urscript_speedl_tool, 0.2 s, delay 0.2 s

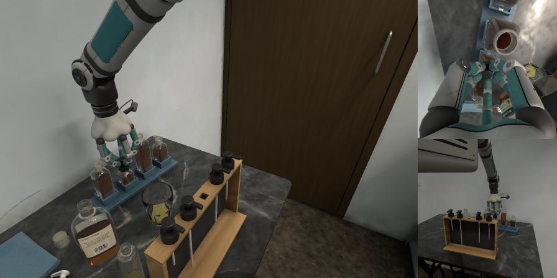R -251 400 544, 4 100 6, 22 5 -97, 23, tips 0 -19 146, 18 -6 146, 12 16 147, -11 16 147, -18 -6 147. Base. Camera 518, 0 53 85, 100 0 0

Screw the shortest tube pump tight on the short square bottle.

speedl(in_tool([0.000, 0.000, 0.000, 0.00, 0.00, 0.00]), a=5)
rq_move(228)
set_thumb([0.000, 0.009, 0.000])
set_index([-0.006, 0.002, 0.000])
set_middle([0.001, 0.005, 0.001])
set_ring([0.007, -0.010, -0.001])
set_little([0.005, 0.001, -0.001])
set_base([0.000, 0.000, 0.00])
